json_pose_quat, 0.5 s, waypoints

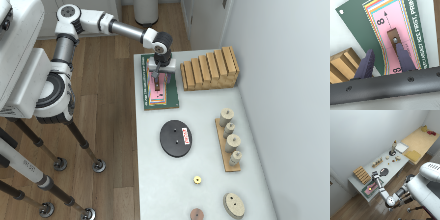R 575 296 82, 0 1 -100, -100 2 0, 44. Base. Camera 639 -430 1010, -4 52 -85, 100 8 1
{"arm": {"position": [0.575, 0.296, 0.082], "rotation": [0.003, -0.699, 0.715, 0.003], "gripper": 0.044}, "base": [0.000, 0.000, 0.000]}

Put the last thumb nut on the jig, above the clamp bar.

{"arm": {"position": [0.650, 0.107, 0.071], "rotation": [0.001, -0.868, 0.497, 0.001]}}
